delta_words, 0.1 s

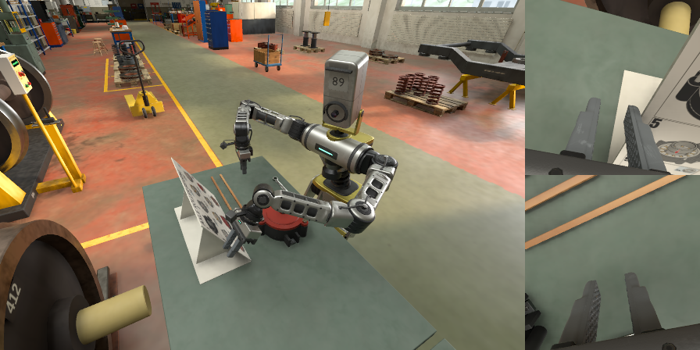R -88 646 962, 0 100 0, -29 0 96, 26. L -102 626 484, -51 82 -28, -47 0 88, 25. Base. Camera 774, 0 58 82, 100 0 0

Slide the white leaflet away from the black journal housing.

R right 0 L left 11 away 19 open 1 B500500500
